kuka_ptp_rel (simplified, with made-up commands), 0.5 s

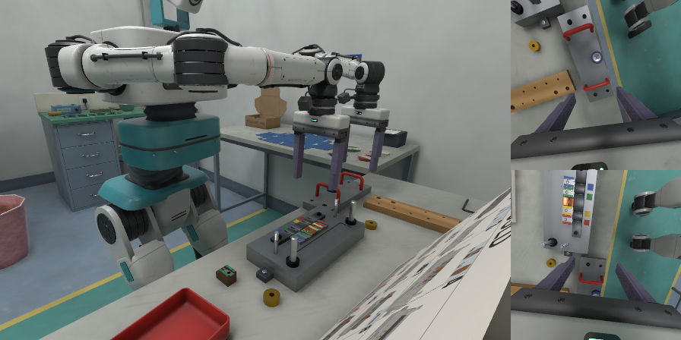R joints 91 -7 -92 67 -88 89 -4, 454 99 99, -1 0 -100, -98 21 1, 96. L joints 104 50 -111 90 99 -80 -74, 506 304 100, 0 0 -100, -93 36 0, 96. Torso joints 314. Base. Camera 699 -529 344, -53 78 -32, 82 57 1

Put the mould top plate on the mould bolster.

R: PTP_REL {A1 -1.70, A2 -5.37, A3 -1.06, A4 -8.65, A5 -0.81, A6 -1.23, A7 -3.24}
L: PTP_REL {A1 -1.60, A2 2.09, A3 -0.54, A4 -1.08, A5 -1.17, A6 1.65, A7 4.77}
